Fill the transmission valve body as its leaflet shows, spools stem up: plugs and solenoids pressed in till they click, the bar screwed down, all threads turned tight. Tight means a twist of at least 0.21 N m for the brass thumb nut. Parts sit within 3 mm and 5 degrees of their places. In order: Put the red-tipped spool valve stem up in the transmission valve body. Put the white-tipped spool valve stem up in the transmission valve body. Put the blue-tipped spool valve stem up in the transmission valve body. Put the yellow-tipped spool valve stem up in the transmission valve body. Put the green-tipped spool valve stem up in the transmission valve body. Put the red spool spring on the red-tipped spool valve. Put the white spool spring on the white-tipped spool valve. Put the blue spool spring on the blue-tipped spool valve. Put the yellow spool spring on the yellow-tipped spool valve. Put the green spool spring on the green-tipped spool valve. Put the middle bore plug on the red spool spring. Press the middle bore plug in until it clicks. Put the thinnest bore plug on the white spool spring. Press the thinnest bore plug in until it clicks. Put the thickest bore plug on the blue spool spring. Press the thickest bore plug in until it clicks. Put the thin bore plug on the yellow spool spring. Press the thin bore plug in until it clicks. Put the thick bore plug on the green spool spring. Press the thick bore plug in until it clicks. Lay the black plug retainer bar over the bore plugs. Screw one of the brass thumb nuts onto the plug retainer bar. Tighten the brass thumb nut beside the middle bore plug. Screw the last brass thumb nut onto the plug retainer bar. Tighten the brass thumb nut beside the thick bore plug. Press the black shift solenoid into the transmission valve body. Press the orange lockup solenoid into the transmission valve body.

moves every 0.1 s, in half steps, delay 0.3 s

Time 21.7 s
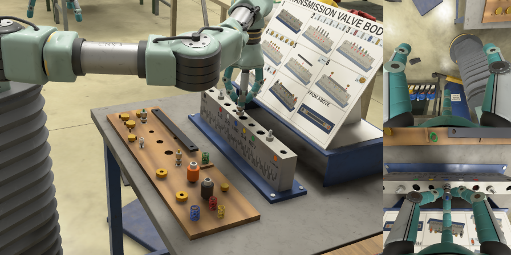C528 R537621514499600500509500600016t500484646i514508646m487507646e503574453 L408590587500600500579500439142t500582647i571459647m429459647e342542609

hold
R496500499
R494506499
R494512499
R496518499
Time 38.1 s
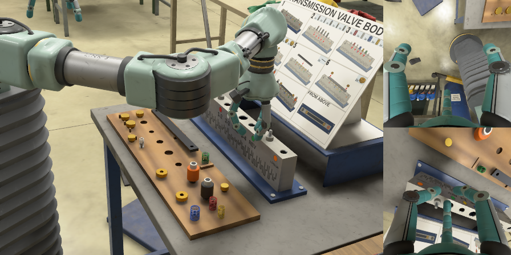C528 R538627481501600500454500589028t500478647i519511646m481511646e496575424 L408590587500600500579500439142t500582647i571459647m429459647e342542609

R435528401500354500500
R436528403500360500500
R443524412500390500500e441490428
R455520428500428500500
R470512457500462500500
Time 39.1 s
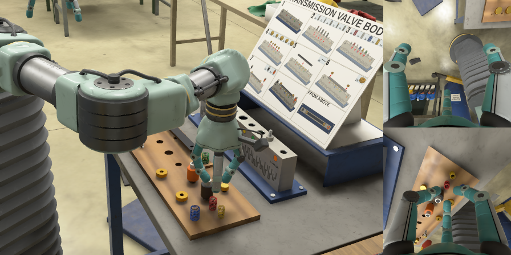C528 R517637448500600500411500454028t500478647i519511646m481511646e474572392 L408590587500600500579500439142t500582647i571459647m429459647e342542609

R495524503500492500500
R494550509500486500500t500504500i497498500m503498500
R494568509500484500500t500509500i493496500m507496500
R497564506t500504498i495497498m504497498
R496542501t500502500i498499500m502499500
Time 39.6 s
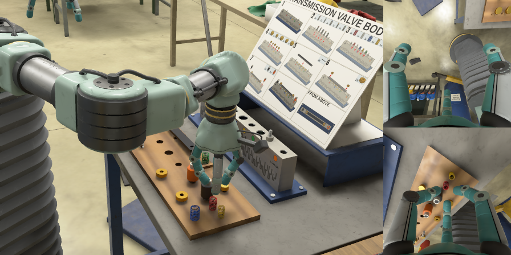C528 R517639448500600500412500452028t500478647i519511646m481511646e474572392 L408590587500600500579500439142t500582647i571459647m429459647e342542609

R496520499t500504501i497498501m503498501
Rt500503501i498499501m502499501
Rt500504500i496498500m504498500
Rt500502498i496498498m503498498
Rt500506497i493496496m507496496
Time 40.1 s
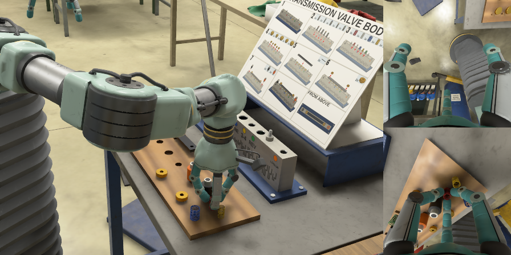C528 R517649449500600500415500447014t500485647i514508647m486508647e476573393 L408590587500600500579500439142t500582647i571459647m429459647e342542609

R498486500t500508495i489494493m510494493
R498464500t500508496m510494494
R499438508500506500500
R501416522500518500500i491495495
R504410549500542500500m509495495
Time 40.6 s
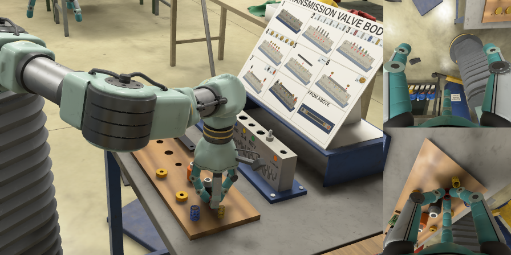C528 R517649449500600500415500447011t500487646i512507646m488507646e476573393 L408590587500600500579500439142t500582647i571459647m429459647e342542609

R508414580500568500500
R512430605500590500500
R513444622500602500500
R516458628500606500500
R516466632500608500500
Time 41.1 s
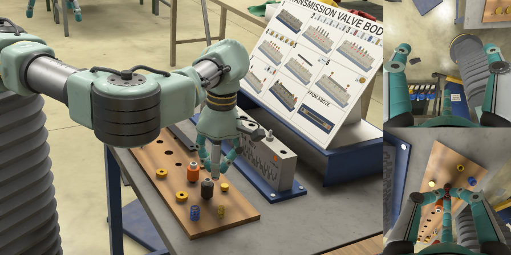C528 R518633457500600500405500470011t500487646i512507646m488507646e478572396 L408590587500600500579500439142t500582647i571459647m429459647e342542609

R515472634500608500500e566508624 Le504502501
R513478636500608500500e559504629
R515482636500608500500
R515486634500608498500
R515490634500608498500
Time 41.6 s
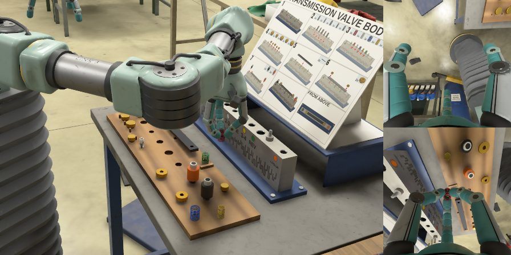C528 R522626484500600500410500543011t500487646i512507646m488507646e493575417 L408590587500600500579500439142t500582647i571459647m429459647e342542609

R515494634500608498500
R515498634500606500500m508494496
R515502634500598498500
R512506619500578498500
R509510597500552498500
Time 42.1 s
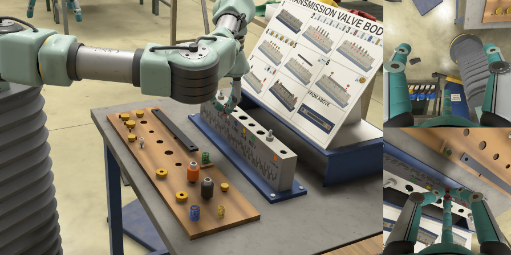C528 R526624512500600500465500594011t500487646i512507646m488507646e502576443 L408590587500600500579500439142t500582647i571459647m429459647e342542609

R504510563
R501506533
hold
R498496502502500498500
hold
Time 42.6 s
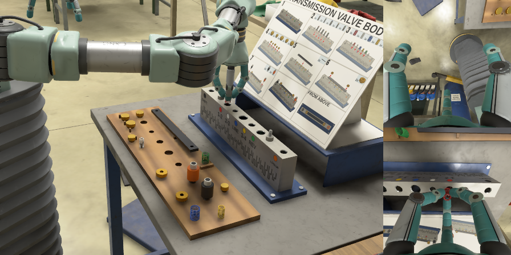C528 R529626533500600499509501600011t500487646i512507646m488507646e502579468 L408590587500600500579500439142t500582647i571459647m429459647e342542609

hold
R496500499
R496504499
R496508499
R496512499t500505497i493496496m507495496
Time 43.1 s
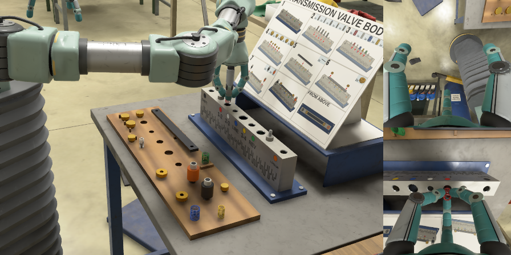C528 R530626533500600500509500600011t500487646i512507646m488507646e502579469 L408590587500600500579500439142t500582647i571459647m429459647e342542609

R496514499t500502499i498499499m502498499
R496512499t500499500i501500500m499500500
Rt500498500i502501500m498501500
Rt500497500i503502500m497502500
R496498499t500496500i503502500m496502500
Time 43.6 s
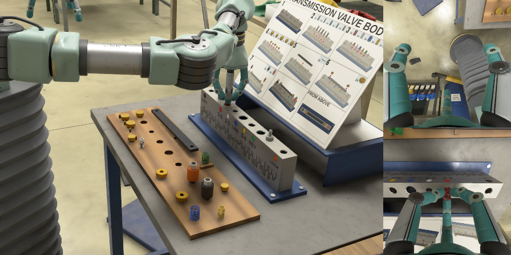C528 R529629533500600500509500600012t500486646i513507646m487507646e502581469 L408590587500600500579500439142t500582647i571459647m429459647e342542609

Rt500496500i503502500m497502500
Rt500497500i503502500m498502500
Rt500498500
R494488497
R488474496
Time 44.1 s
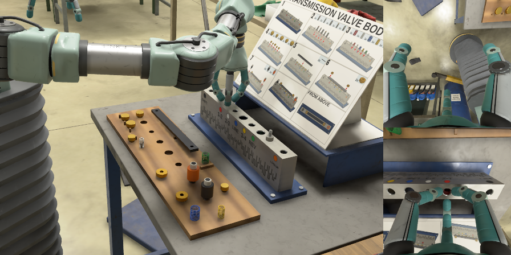C528 R529630533500600500509500600023t500481646i517510646m483510646e502581469 L408590587500600500579500439142t500582647i571459647m429459647e342542609

R468468487500490500500t500501499i498499499m502499499
R437474474500474500500t500505498i494496497m506496497
R405490461500458500500t500500501i499500500m501499500
R386506452500444500500t500502500i497498499m503498499
R377516446500436502500t500505498i494496497m506496497
R373522446498432502500t500498501i502501502m497502502
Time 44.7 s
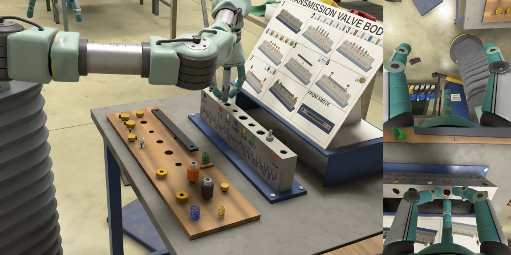C528 R526626532500600500504500600020t500481645i516509645m485509645e503580466 L408590587500600500579500439142t500582647i571459647m429459647e342542609

R373526446498430502500
R371528447498430502500
R373530448500432502500
R375530448500434502500i501501500
R388528452500444502500
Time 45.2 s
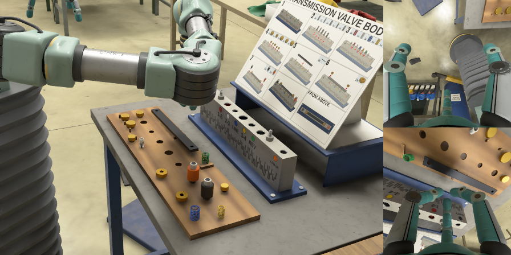C528 R502629522501600500462500592019t500481646i515508646m485509646e502582453 L408590587500600500579500439142t500582647i571459647m429459647e342542609

R407522459500460502500
R436516472
R464508484
hold
hold
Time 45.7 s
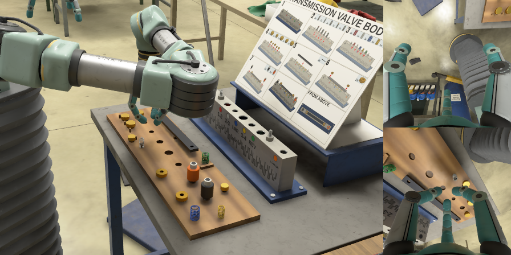C528 R478636512501600500427500568024t500480647i517510647m483510647e502586447 L408590587500600500579500439142t500582647i571459647m429459647e342542609

hold
R496524499500486500500
R496550499500476500500t500505500i496498500m504498500
R496568499500476500500m505497500
R496564499500484500500t500506500i496497500m505497500
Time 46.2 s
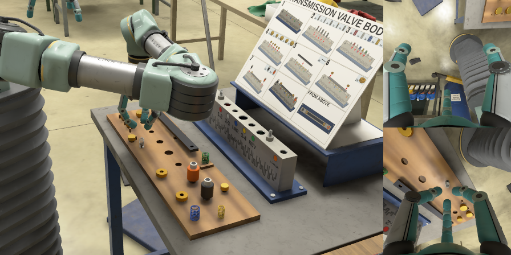C528 R474637510500600500424500565024t500480647i517510647m483510647e501587446 L408590587500600500579500439142t500582647i571459647m429459647e342542609

R496544499t500506500i496497500m505497500
Rt500505500i496497500m504497500
Rt500502499i497499499m503498499
Rt500504497i494497496m507496496
R498498500t500508496i490495494m511494493
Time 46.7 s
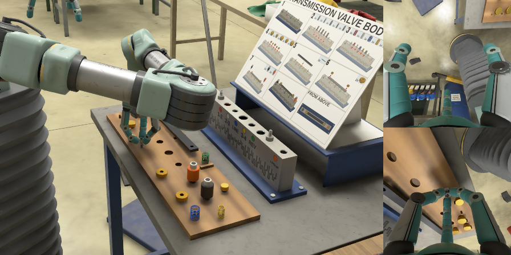C528 R473649510499600500417500555010t500488647i512507647m489507647e500592446 L408590587500600500579500439142t500582647i571459647m429459647e342542609

Rt500508496i489494494m511494493
hold
R498494500m510495494
R498476500
R500454500500502498500
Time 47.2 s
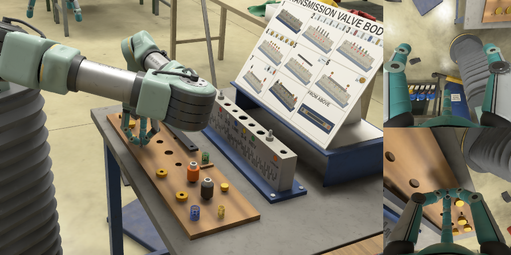C528 R473649510500600500417500555007t500489646i511506646m490505646e500592446 L408590587500600500579500439142t500582647i571459647m429459647e342542609

R514438504500506498500
R533434507500514500500
R565436514500534500500
R592438521500552500500
R611444526500564500500
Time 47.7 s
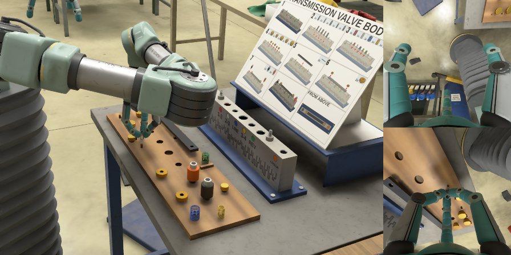C528 R475643511500600500418500557007t500489646i511506646m490505646e501590446 L408590587500600500579500439142t500582647i571459647m429459647e342542609

R619450529500570500500m511496494
R623454529500570500500
R623458529500572498500
R623462528498572498500
R623466529500572498500
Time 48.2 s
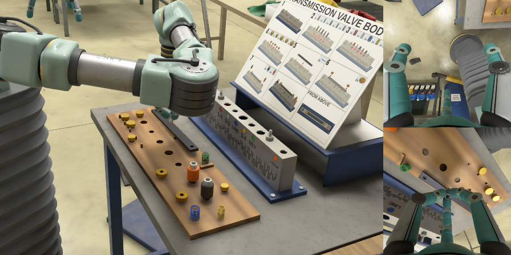C528 R495632515499600500445500584007t500489646i511506646m490505646e502584446 L408590587500600500579500439142t500582647i571459647m429459647e342542609

R625474530500568498500
R619480527500564498500
R600494522500548498500
R572504515500528498500
R541508509500512498500
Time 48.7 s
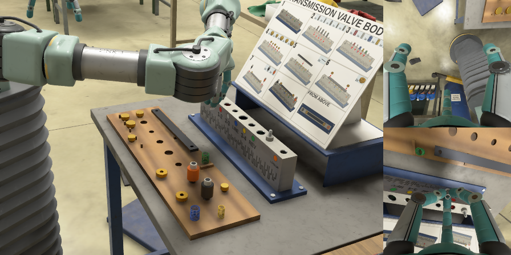C528 R521625521499600500492500600007t500489646i511506646m490506646e503580453 L408590587500600500579500439142t500582647i571459647m429459647e342542609

hold
hold
hold
R496498499500500498500
hold
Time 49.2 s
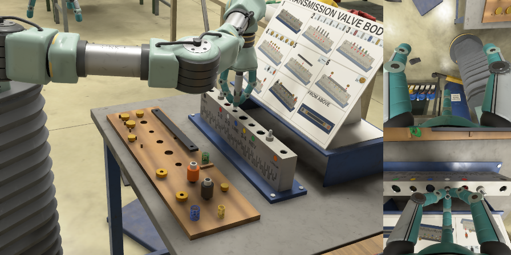C528 R534626524499600500510500600007t500489646i511506646m490506646e503579461 L408590587500600500579500439142t500582647i571459647m429459647e342542609

hold
hold
R498500500
R498504502
R498508502
R498512502t500505497i492495495m508497496
